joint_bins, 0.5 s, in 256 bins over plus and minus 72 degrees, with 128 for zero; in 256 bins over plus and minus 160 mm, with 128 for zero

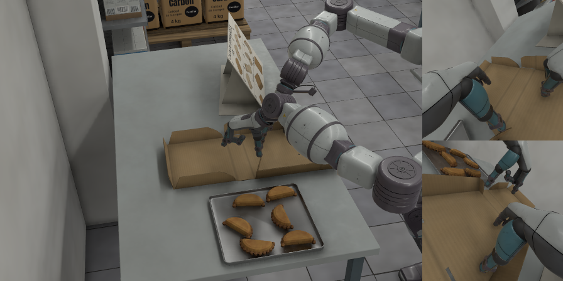R joints 132 65 -103 119 68 -51 37, 710 -228 22, 0 1 -100, 90 44 1, 73, tips 21 -8 152, 23 117 156, 9 54 93. L joints 124 25 -86 92 63 -59 41, 856 -105 86, 8 -5 -100, -84 54 -9, 75, tips 21 7 153, 22 -122 155, 8 -54 93. Torso joints 292. Base. Camera 1154 1310 1195, -11 -79 -60, -98 17 -5

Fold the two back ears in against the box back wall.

135 127 132 124 140 122 120 176 128 124 128 126 141 125 128 128 128 130 135 127 155 124 111 153 131 128 128 128 128 129 128 128 128 128 130 128 128 128
